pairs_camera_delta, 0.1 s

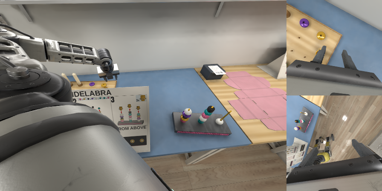R 437 52 -56, 0 67 74, 72 51 -47, 110. L -208 -109 665, -14 31 94, 95 -23 22, 52. Base. Head 44 48. Camera 516, 0 -67 -74

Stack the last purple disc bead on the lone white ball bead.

R: position x=+0 y=+0 z=+0 | L: position x=-52 y=-3 z=+16 rotation rx=+0.0 ry=-1.7 rz=-1.9 | base forward=+0 left=+0 turn_left=+0.0 | head pan=-0.1 tilt=+0.0
